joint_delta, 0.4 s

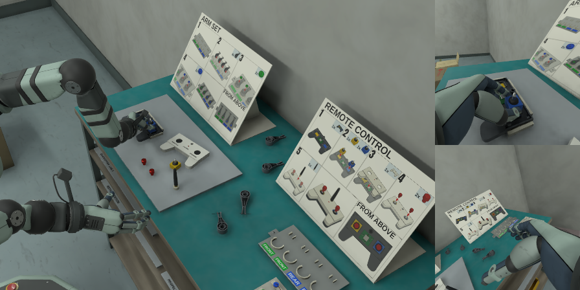R joints 144 58 45 134 28 28 34, 511 -129 263, 41 82 -40, 86 -50 -13, 81, tips 13 -10 103, 18 89 104, 3 90 105, -11 90 102. L joints 115 -6 -5 110 53 5 145, 476 428 42, 65 43 -63, 55 -84 -1, 11, tips 13 -23 104, 13 -57 105, 5 -38 52, -8 -36 47. Torso joints 686. Base. Camera 715 -875 1099, -1 75 -66, 100 1 0

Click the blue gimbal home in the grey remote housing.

L478495503477510484508489t501488496i501513496m500501501r500500500 B500500500
